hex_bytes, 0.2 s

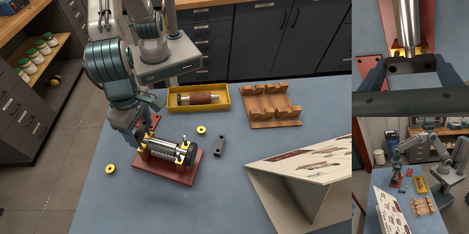R -147 413 293, -1 100 -1, -37 -1 -93, 71. Camera 548, -10 77 63, 99 12 0

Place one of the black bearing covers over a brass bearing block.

7FC7FF83E80080080070B
